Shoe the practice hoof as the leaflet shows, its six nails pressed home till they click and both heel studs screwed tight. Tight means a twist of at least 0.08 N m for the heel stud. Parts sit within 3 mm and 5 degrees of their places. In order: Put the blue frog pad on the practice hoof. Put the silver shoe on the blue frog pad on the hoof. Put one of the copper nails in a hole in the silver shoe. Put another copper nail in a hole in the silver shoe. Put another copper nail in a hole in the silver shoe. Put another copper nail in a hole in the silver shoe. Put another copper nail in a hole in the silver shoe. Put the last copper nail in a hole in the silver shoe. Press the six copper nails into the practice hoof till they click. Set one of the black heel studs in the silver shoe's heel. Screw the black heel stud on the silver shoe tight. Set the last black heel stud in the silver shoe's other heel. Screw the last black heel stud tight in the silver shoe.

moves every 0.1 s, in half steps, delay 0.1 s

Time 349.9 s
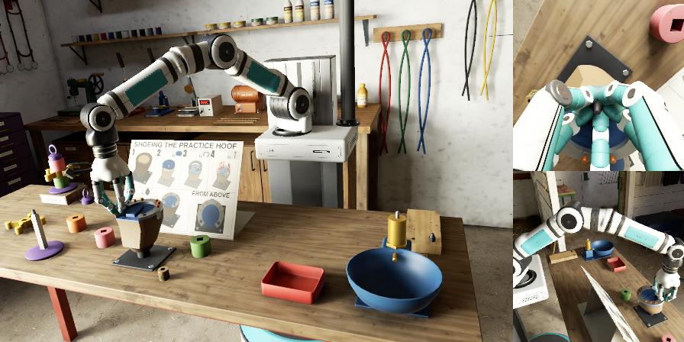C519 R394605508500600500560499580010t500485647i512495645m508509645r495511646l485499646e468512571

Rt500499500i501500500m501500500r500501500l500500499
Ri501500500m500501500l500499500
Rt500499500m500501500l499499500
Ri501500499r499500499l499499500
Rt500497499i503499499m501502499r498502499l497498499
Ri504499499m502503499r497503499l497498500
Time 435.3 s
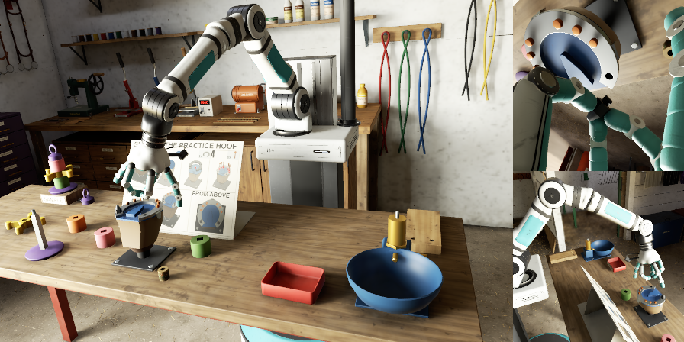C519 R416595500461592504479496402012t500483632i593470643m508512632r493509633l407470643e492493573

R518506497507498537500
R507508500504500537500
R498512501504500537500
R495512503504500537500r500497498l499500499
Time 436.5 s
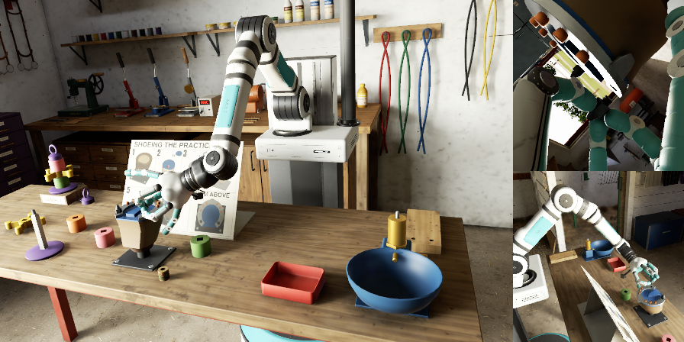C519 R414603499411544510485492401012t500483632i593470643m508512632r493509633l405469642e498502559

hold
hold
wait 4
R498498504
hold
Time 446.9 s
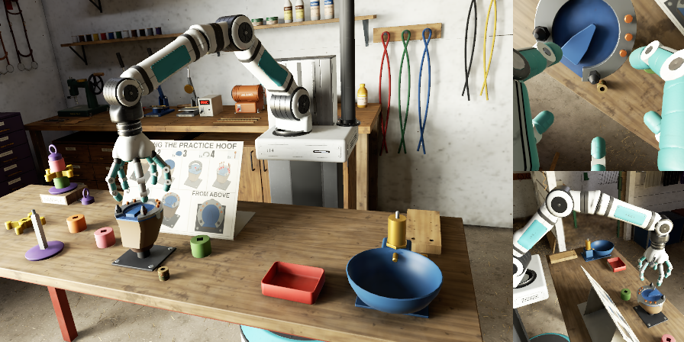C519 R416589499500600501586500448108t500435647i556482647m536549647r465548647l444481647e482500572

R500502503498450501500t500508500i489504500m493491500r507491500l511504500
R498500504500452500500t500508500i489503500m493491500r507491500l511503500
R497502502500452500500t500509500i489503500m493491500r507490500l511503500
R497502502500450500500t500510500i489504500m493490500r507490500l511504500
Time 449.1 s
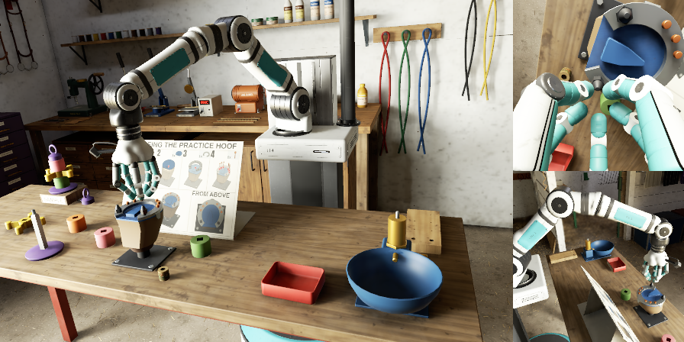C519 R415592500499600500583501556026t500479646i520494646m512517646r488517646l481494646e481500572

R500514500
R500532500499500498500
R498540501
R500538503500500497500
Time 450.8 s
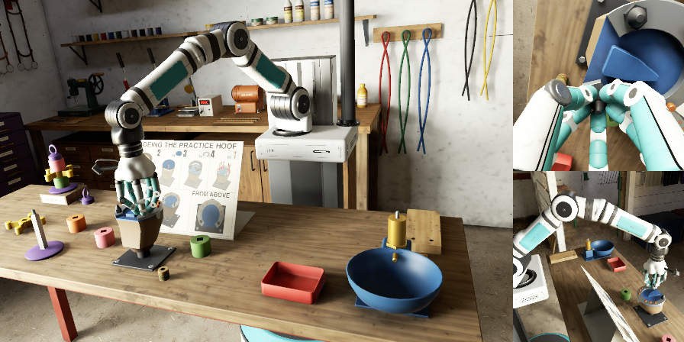C519 R414603500501600500582499557015t500485647i515495647m509512647r491512648l485495647e479504569

Rt500503498i495501497m497497498r504495497l505501497
Rt500507496i490503494m495493495r506491494l510503494
Rt500511495i486505492m493491493r509488492l514504492
R501498502500506500500t500510495i487504492m493491493
R501498502500542500500
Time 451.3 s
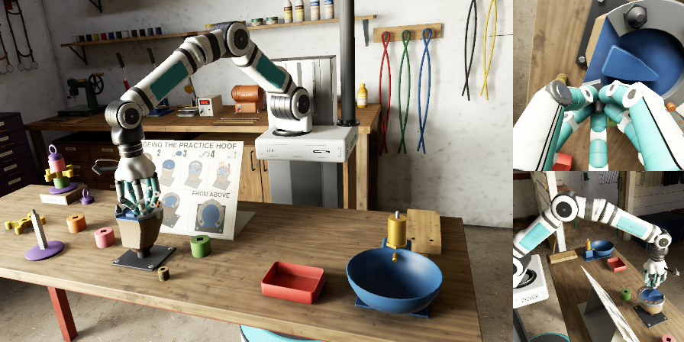C519 R414603500501600500582499557012t500485647i513496647m508511646r492511647l486496647e479504569

R501498502501582502500r508488492
R501498502501600502500
R501498502500604500500
R501498502500604500500
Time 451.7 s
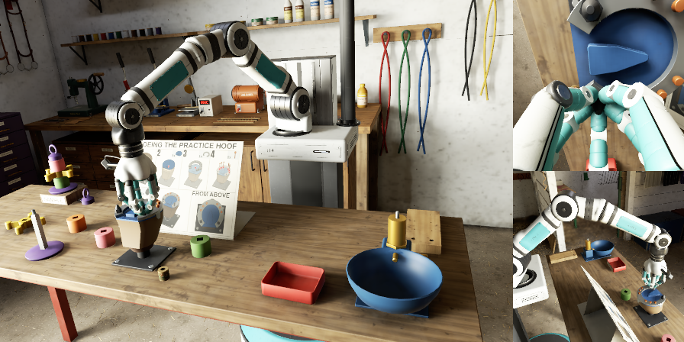C519 R414603500500600500600500509012t500485647i513496647m508511646r492511647l486496647e479504569

R501498502502602499500
R501498502502602499500
R500498503501604502500
R501498502501604502500
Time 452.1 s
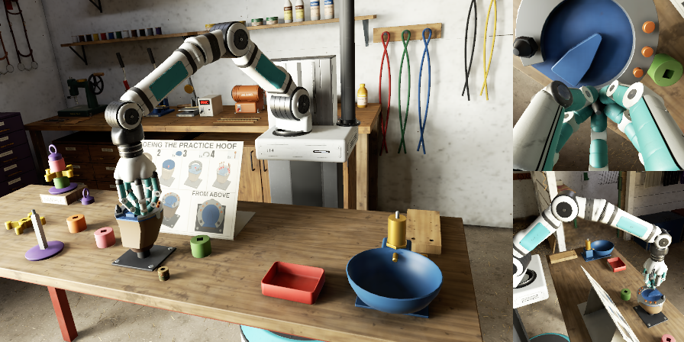C519 R414603500501600500578499437012t500485647i513496647m508511646r492511647l486496647e478504569

R501498502502604499500
R501498502502604499500
R501498502500604500500i488503493r506488492l513502493
R501498502500602500500
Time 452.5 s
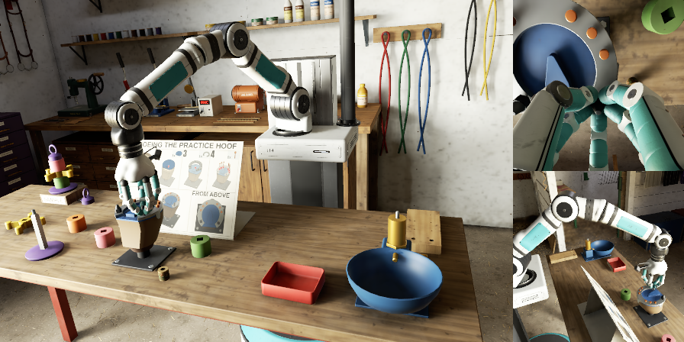C519 R414603500501600501510501401012t500485647i513496647m508511646r492511647l486496647e478504569

R501498502500602500500
R501498502502604499500
R501498502502604499500
R500498503500604500500
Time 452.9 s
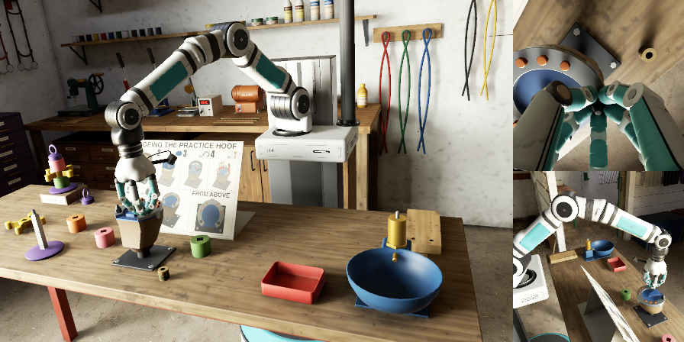C519 R414604500502600500438501422012t500485647i513496647m508511646r492511647l486496647e478504569

R500498503501604502500
R501498502501602502500
R501498502500602500500
R501498502500604500500
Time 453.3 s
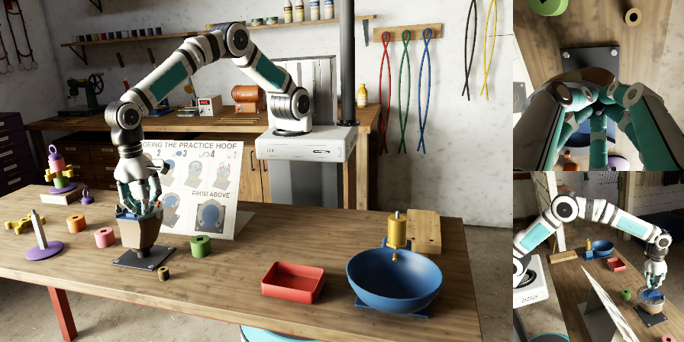C519 R414604500501600500401501488012t500485647i513496647m508511646r492511647l486496647e478504569

R501498502500604500500
R501498502500602500500
R501498502500602500500
R501498502502604499500
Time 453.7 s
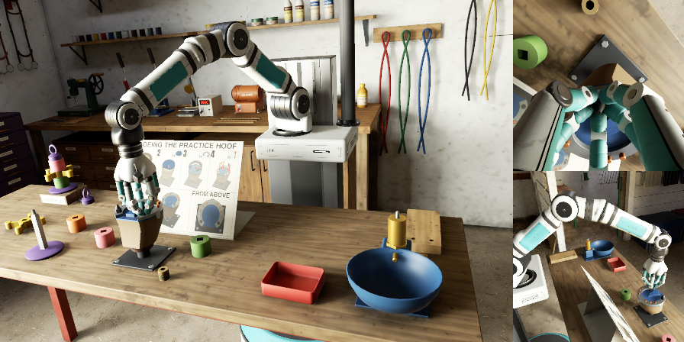C519 R414604500501600499421501561012t500485647i513496647m508511646r492511647l486496647e478504569

R501498502503604500500
R501498502501604502500
R501498502501604502500
R501498502500604500500
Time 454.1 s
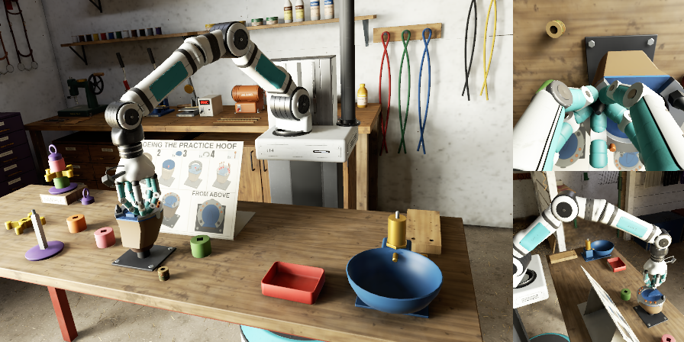C519 R414604500501600500487500599012t500485647i513496647m508511646r492511647l486496647e479504569

R501498502500596500500
R501498502500560500500
Rt500510494m494492494r506488493
hold
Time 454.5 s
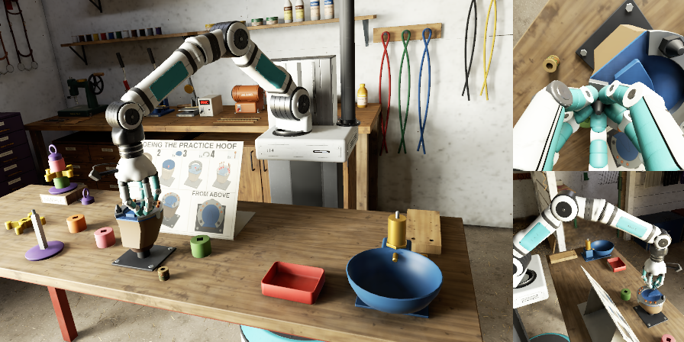C519 R414604500501600499549500587012t500485647i513496647m508511646r492511647l486496647e479504570

R501498502500500500500
hold
Rt500507496i490502495m495494496r504491495l510501494
Rt500503499i497501499m498498499r501497499l504500499
R501498502500498500500t500499500i501500500m500501500r500501500l499500500
hold
R501498502m501501499r500500499
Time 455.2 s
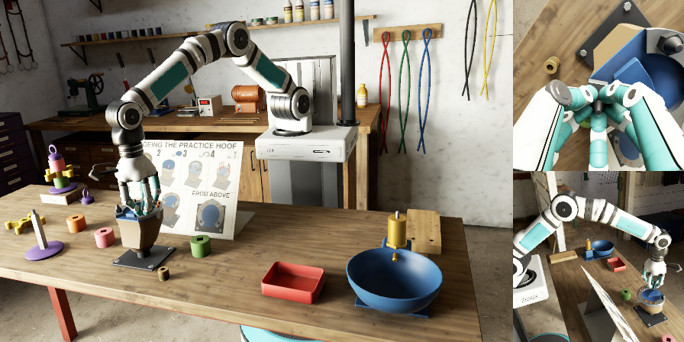C519 R414604500501600500550500587014t500484647i514496647m509512646r491512647l485496647e479504569

Rt500499500i501499500r499500500l499499500
R501498502500492500500t500497500i503499500m502502500r498502500l497499500
R501498502500454500500t500496499i504498499m502503500r497503499l496498499
R501498502498416501500
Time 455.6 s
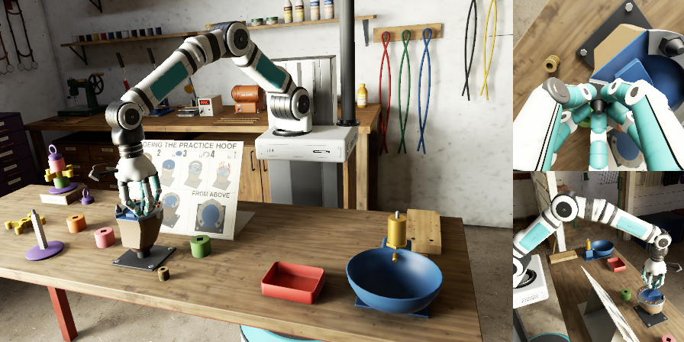C519 R414604500501600500544500590019t500482647i517495647m510514646r490513647l483495647e479504569

R501498502498398501500t500499500i502499500r498503500l498499500
R500498503500396500500m500501501
R500498503500396500500
R501498502498396501500m500500501
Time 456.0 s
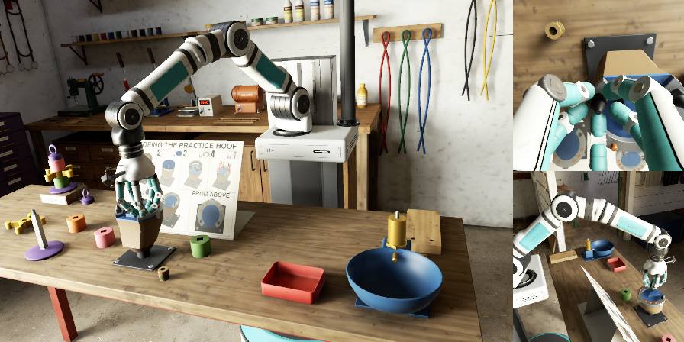C519 R414604500501600500470500596024t500480647i519494647m511516646r488516647l481494647e479504569

R501498502498396501500
R501498502500394500500
R501498502500394500500
R501498502500396500500
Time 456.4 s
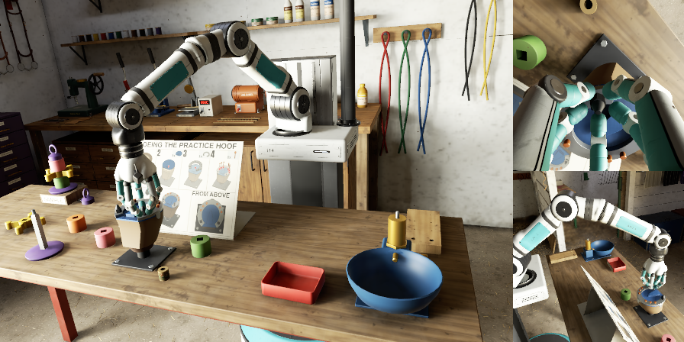C519 R414604500500600500411500546024t500480647i519494647m511516647r488517647l481494647e479504569

R501498502500396500500
R501498502500396500500
R501498502500396500500
R501498502499394498500
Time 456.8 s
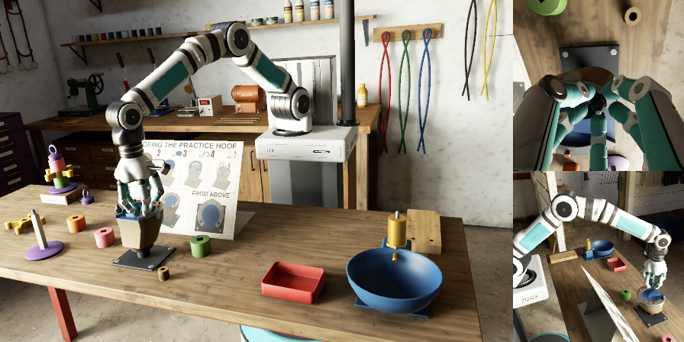C519 R414604500500600500405500470024t500480647i519494647m511516647r488517647l481494647e479504569

R501498502497394500500
R500498503498396501500
R500498503500396500500
R501498502500396500500
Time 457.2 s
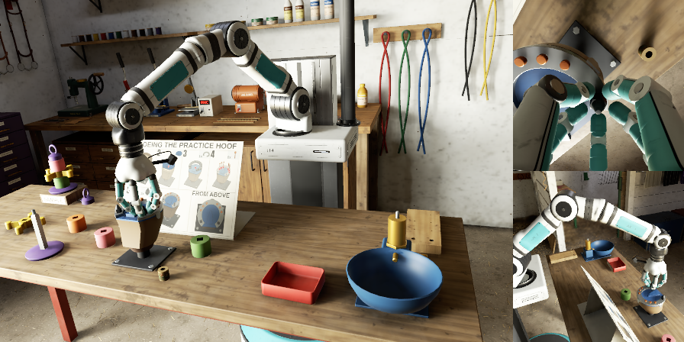C519 R414604500500600499455500411024t500480647i519494647m511516647r488517647l481494647e479504570

R501498502498396501500
R501498502498394501500
R502498503500394500500
R501498502500396500500
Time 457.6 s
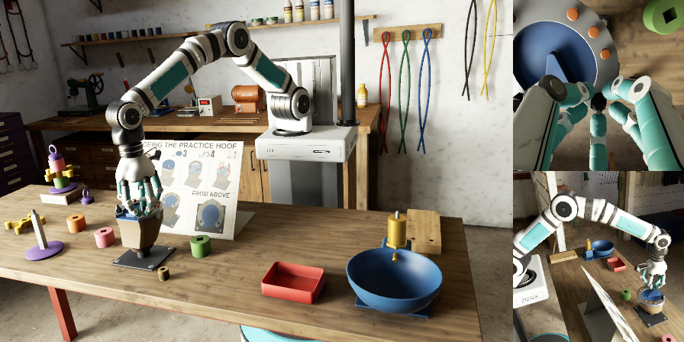C519 R414604500501600499532499405024t500480647i519494647m511516647r488517647l481494647e479504570

R501498502498396501500
R500498503498396501500
R500498503498396501500
R501498502500394500500
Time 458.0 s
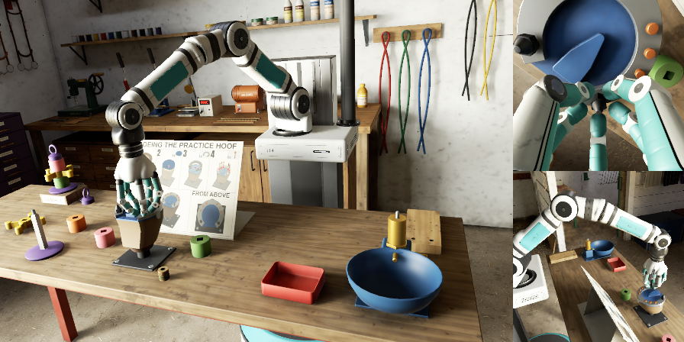C519 R414604500501600499590499455024t500480647i519494647m511516647r488517647l481494647e479504570

R501498502500394500500
R501498502498396501500
R501498502498396501500
R501498502498422501500
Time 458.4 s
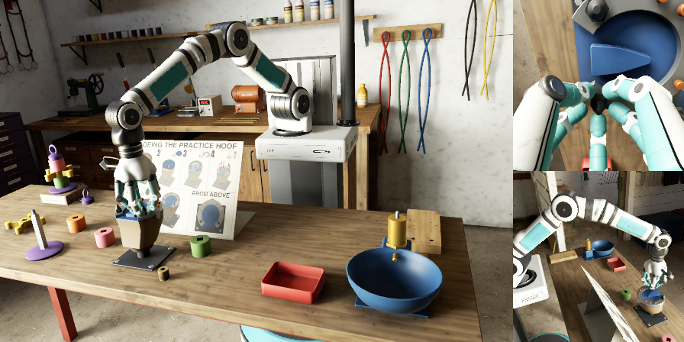C519 R414604500501600500595499532024t500480647i519494647m511516647r488517647l481494647e479504569

R501498502500464500500
hold
Rm499499500
Rt500504500i496501500m497496500r502497500l504501500
Rt500505500i495501500m497495500r503496500l505502500
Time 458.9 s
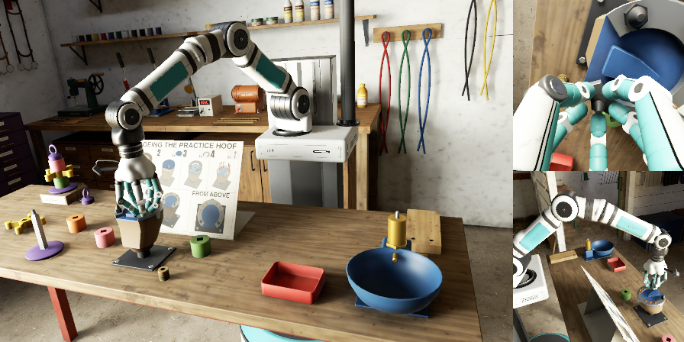C519 R414604500501600500583499556024t500480647i519494647m511516647r488517647l481494647e479504569

Rt500505500i495502500m497495500r503496500l505502500
Rt500505500i495502500m499499499r503495500l505502500
Rt500505500i495502500r503495500l505502500
Rt500501499i498501499m498497498r501498499l502501499
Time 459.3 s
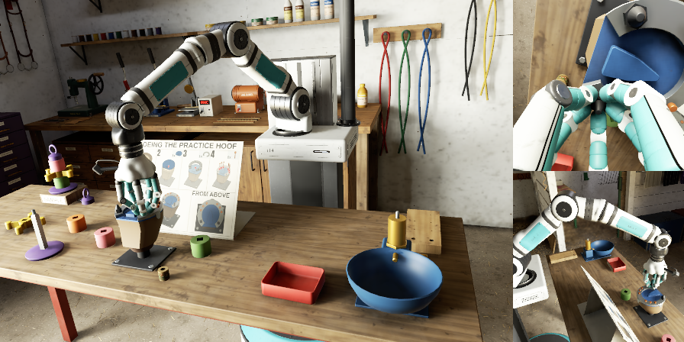C519 R414604500501600500583499555015t500485647i515495647m509513648r490513647l485495647e479504569

Rt500504497i494502496m494492496r504494496l506502496
Rt500507495i489503493m491488493r507490492l511503493
Rt500509495i487504492m491488492r509489492l513504492
hold
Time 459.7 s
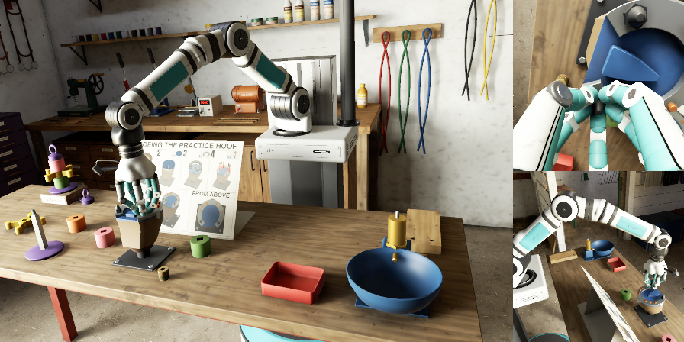C519 R414604500501600500583499555012t500486646i513496647m509511647r491512647l487495647e479504569

R501498502500528500500m491489493
R501498502500570500500i489504493
R501498502500598500500m491490493
R501498502500604500500
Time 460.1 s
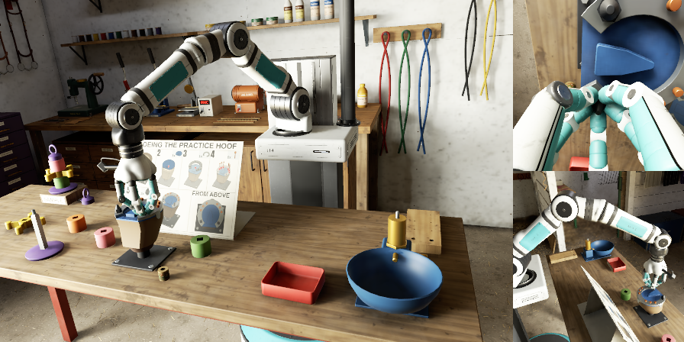C519 R414604500501600500597499524012t500486646i513495646m509511647r491512647l487496647e479504569

R501498502500604500500
R501498502500606500500
R501498502500606500500
R501498502502606499500
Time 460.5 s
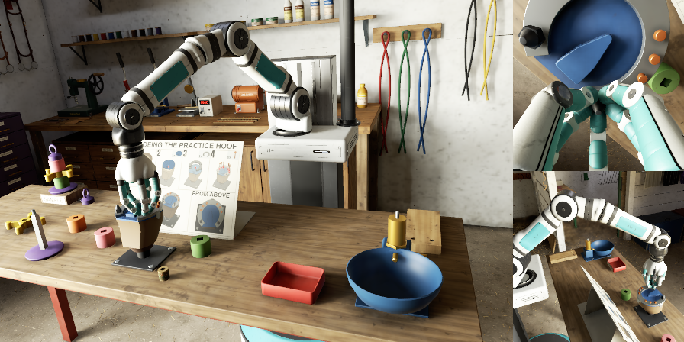C519 R414604500501600499585499448012t500486646i513495646m509511647r491512647l487496647e479504570

R501498502502604499500
R501498502500604500500
R501498502500606500500
R501498502502606499500
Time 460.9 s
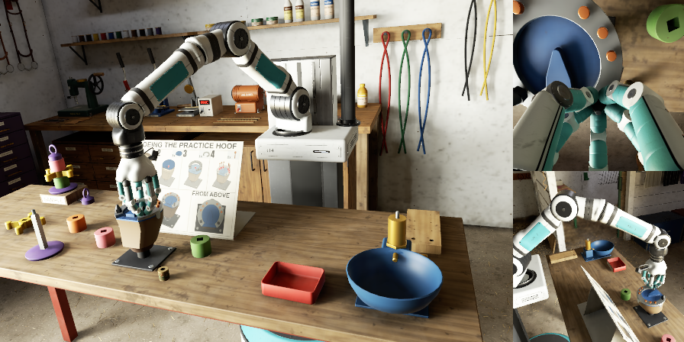C519 R414604500500600499523499403012t500486646i513495646m509511647r491512647l487495647e479504570

R501498502502606499500
R501498502500604500500
R501498502500604500500
R501498502500606500500
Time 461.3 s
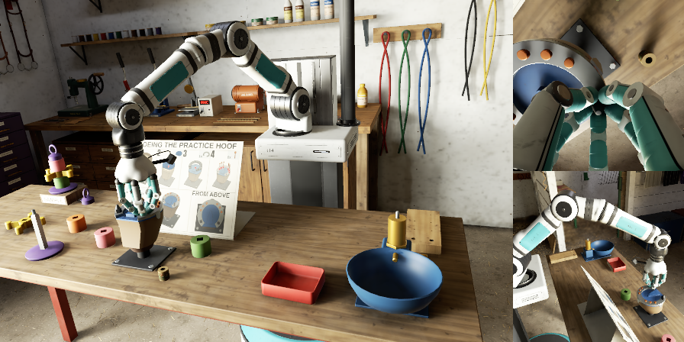C519 R414604500500600500447500415012t500486646i513495646m509511647r491512647l487495647e479504569

R501498502500606500500
R501498502500606500500
R501498502502604499500i489505493m490491493
R501498502502604499500
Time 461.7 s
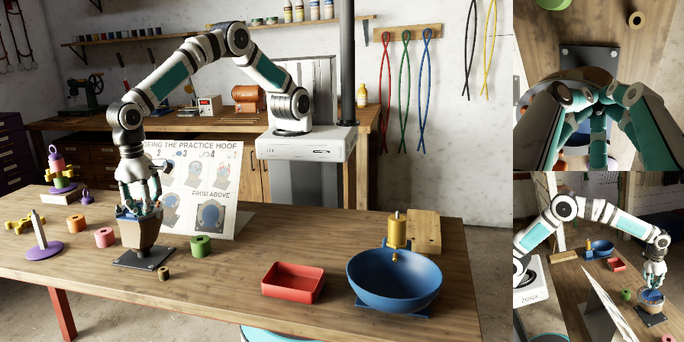C519 R414604500500600500402500479012t500486646i513495646m509511647r491512647l487495647e479504569

R501498502500606500500
R501498502500606500500
R501498502500606500500
R501498502500604500500
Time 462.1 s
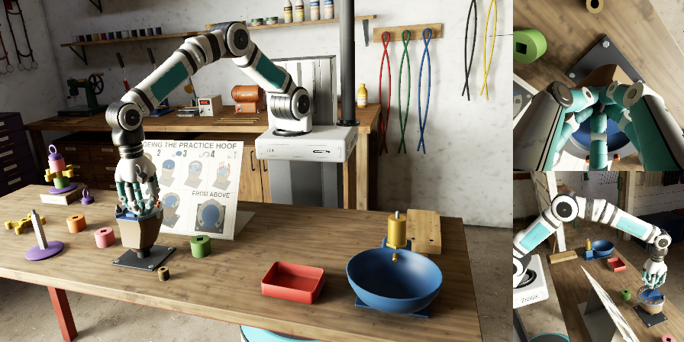C519 R414604500501600500416500555012t500486646i513496646m509511647r491512647l487495647e479504569

R501498502500604500500
R501498502500606500500
R501498502500606500500
R501498502500606500500
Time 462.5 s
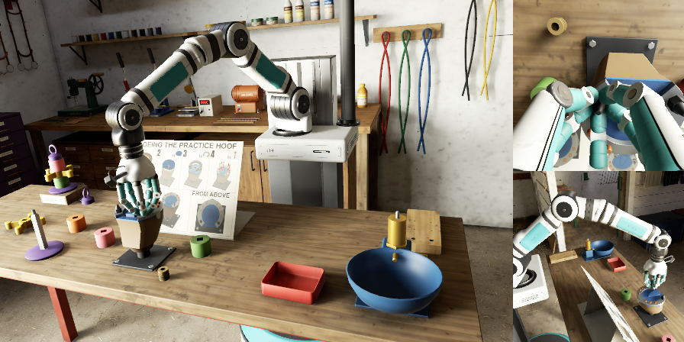C519 R414604500501600500480500598012t500486646i513496646m509511647r491512647l487495647e479504569

R501498502500604500500
R501498502500592500500
R501498502500552500500
R501496502500516500500
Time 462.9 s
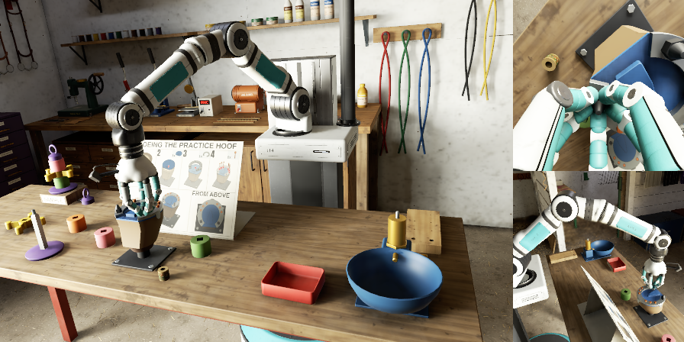C519 R414604500501600500548500587012t500486646i513496646m509511647r491512647l487495647e479504569

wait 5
Ri489504494r509489492l512505493
hold
hold
Rt500506497i493503496m493494496r506493495l508504496
Rt500501499i498501499m498499499r501498499l502501499
Rt500499500i501500500m500501500r500501500l500500499
R501496502500498500500l499500500
Rt500499500m500500499r500500499
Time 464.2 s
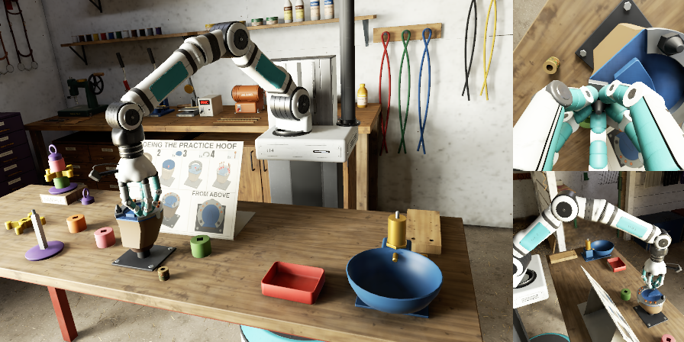C519 R414604500501600500550500586015t500485647i514495647m509512648r490513647l486495647e479504569

R501498502500492500500i501500499m500500499r500500499l499500499
R501498502498456501500t500496499i504499499m502503499r498503499l497499499
R501498502498416501500t500496500i504498500m503504500r497504500l495498500
R500498503500398500500t500497500i503499500m502503500l497499500
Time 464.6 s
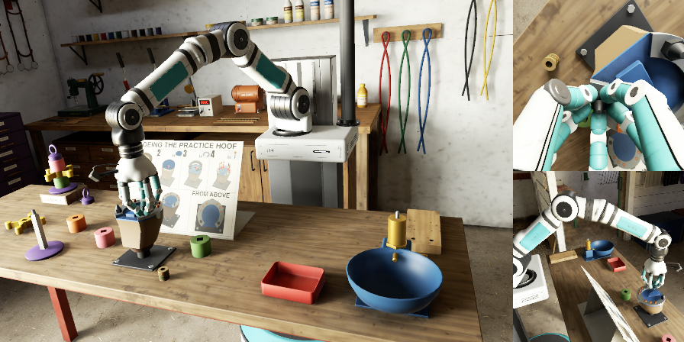C519 R414604500501600500537500593018t500484646i516495646m510513647r490514647l484495646e479504569

R500498503500396500500r499501500
R501498502499396498500i501500500
R501498502497396500500
R501498502498394501500
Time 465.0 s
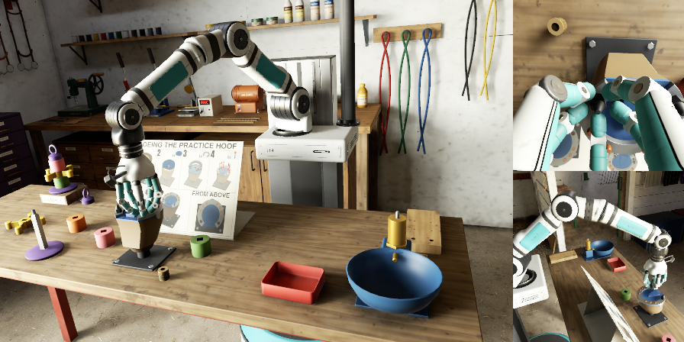C519 R414604500501600500461500592024t500481646i518494646m512516647r488517647l481494646e478504569

R500498503498394501500
R501498502500396500500
R501498502500396500500
R501498502500394500500
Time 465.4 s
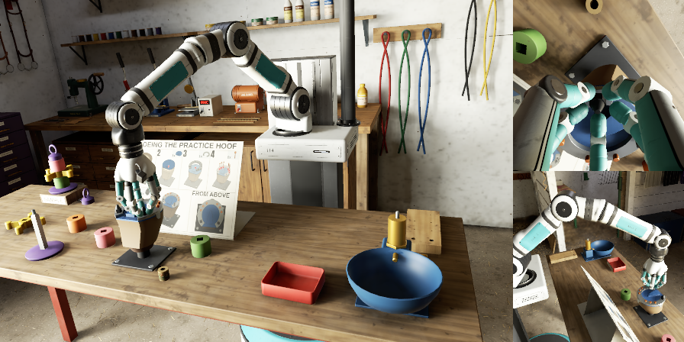C519 R414604500501600500407501537024t500481646i519494646m512516647r488517647l481494646e478504569

R501498502499394498500
R501498502497396500500
R500498503498396501500
R500498503498396501500
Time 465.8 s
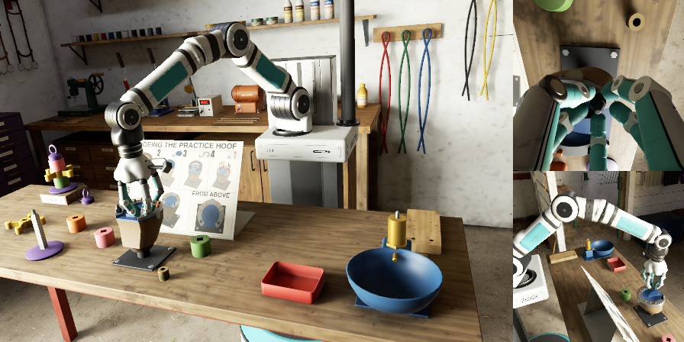C519 R414604499501600500408501460024t500481646i519494646m512516647r488517647l481494646e478504569

R501498502500396500500
R501498502500396500500
R501498502498394501500
R501498502498394501500
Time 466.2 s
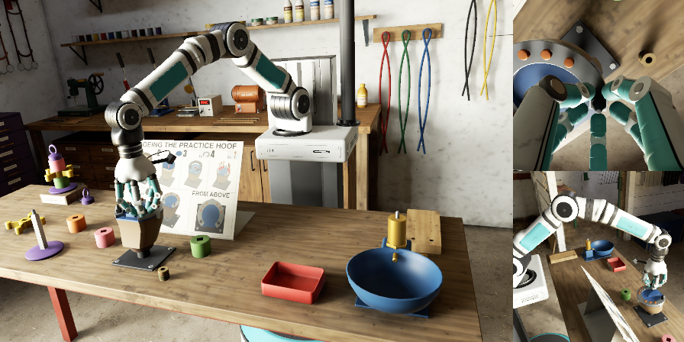C519 R414604500501600500463500407024t500481646i519494646m512516647r488517647l481494646e478504569

R501498502500396500500
R501498502500396500500
R501498502498394501500
R501498502498394501500
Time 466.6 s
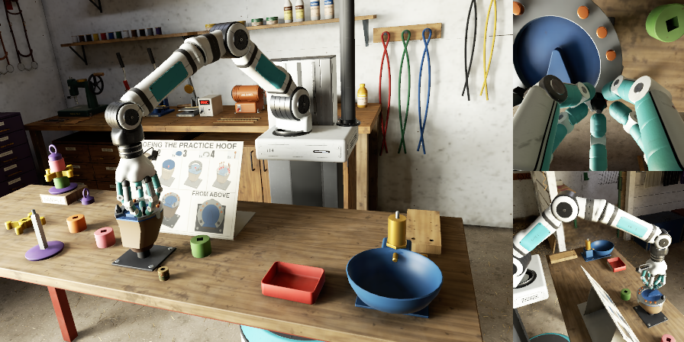C519 R414604500501600500541500409024t500481646i519494646m512516647r488517647l481494646e478504569

R501498502500396500500
R501498502500396500500
R501498502499396498500
R501498502497396500500
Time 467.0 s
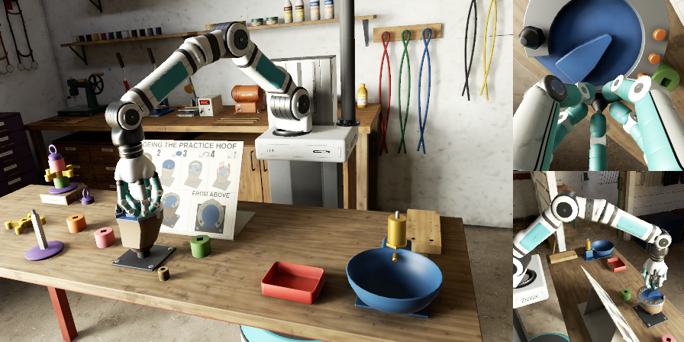C519 R414604500501600500594499465024t500481646i519494646m512516647r488517647l481494646e478504569

R500498503498396501500t500499500
R501498504498396501500
R501498502500422500500
R501498502500464500500
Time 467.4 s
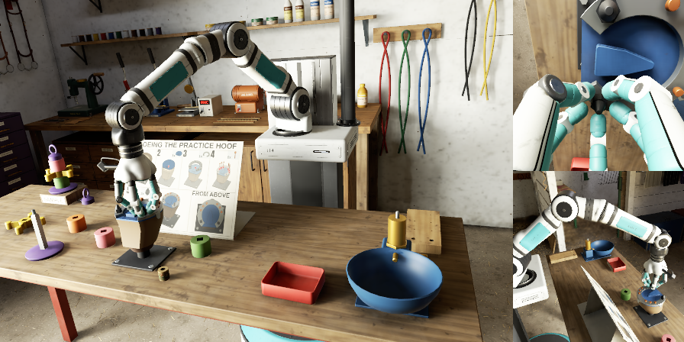C519 R414604500501600500591499541025t500480646i519494646m512516647r488517647l481494646e479504569

hold
Rm499500500
Rt500503500i497501500m497497500r502497500l503501500
Rt500505500i496501500m497496500r503496500l504502500
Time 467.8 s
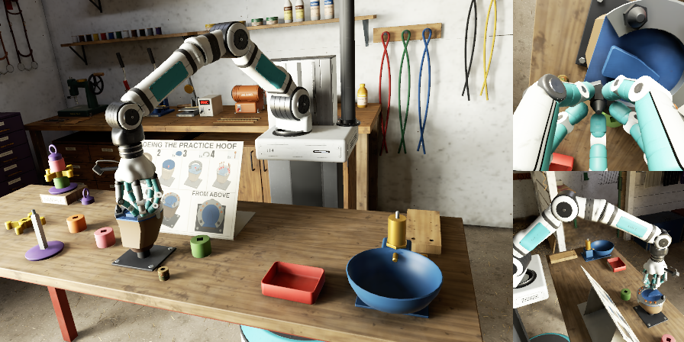C519 R414604500501600500583499555024t500480646i519494646m512516647r488517647l481494646e478504569

Ri496501500m497495500r503496500l504502500
Rt500505500i496501500m497495500r503496500l505502500
Rt500505500i496501500m498497499r503496500l505501500
Rt500499500i500501500m500499499r503496500l501500500
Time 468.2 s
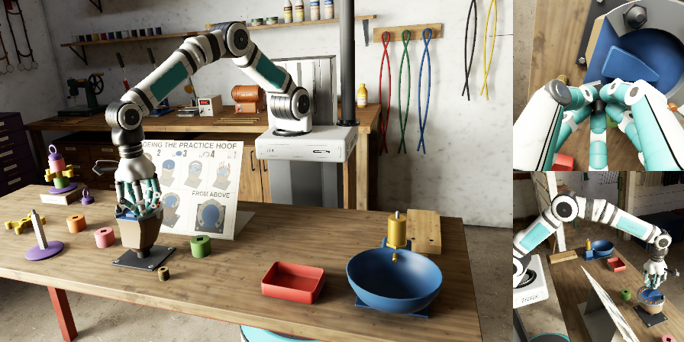C519 R414604500501600500583499555015t500485647i515495647m509512648r491512647l485496647e478504569

Rt500503498i496502497m496494496r503496497l505501497
Rt500507496i491503495m493490494r505493494l509503494
Rt500510495i487504493m491488492r507490492l512504493
hold
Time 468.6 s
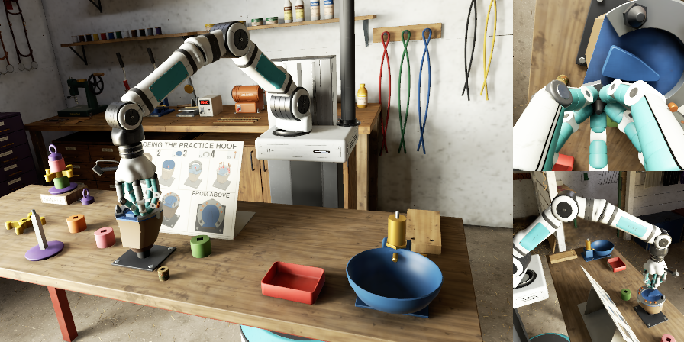C519 R414604500501600500583499555013t500485647i514495646m508512647r492511646l487496646e479504569

R501498502500528500500
R501498502500570500500
R501498502500596500500
R501498502500604500500
